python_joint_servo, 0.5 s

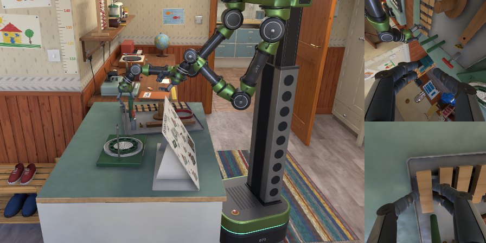R joints 16 33 62 12 -55 164, 729 -378 48, 1 2 -100, -100 5 -1, 20, tips 0 -18 144, 12 19 146, -12 19 146. L joints -29 13 121 -12 -105 -42, 578 -64 264, 60 -62 -51, 5 66 -75, 30, tips 0 24 145, 12 -23 146, -12 -23 146. Torso joints 640. Base. Camera 993 1627 790, -28 -87 -39, -95 30 2
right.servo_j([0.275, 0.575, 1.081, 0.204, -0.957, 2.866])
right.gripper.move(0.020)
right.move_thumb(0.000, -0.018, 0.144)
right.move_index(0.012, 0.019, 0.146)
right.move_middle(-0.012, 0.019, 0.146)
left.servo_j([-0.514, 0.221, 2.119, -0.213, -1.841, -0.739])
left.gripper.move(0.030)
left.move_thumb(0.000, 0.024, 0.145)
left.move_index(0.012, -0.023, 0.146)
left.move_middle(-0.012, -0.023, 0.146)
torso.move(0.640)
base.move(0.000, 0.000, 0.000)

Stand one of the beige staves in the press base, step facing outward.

right.servo_j([0.359, 0.363, 1.573, 0.604, -1.307, 2.796])
right.gripper.move(0.005)
right.move_thumb(0.000, 0.007, 0.131)
right.move_index(0.012, -0.003, 0.138)
right.move_middle(-0.012, -0.003, 0.137)
left.servo_j([-0.537, 0.213, 1.968, -0.213, -1.690, -0.694])
left.move_thumb(0.000, 0.025, 0.145)
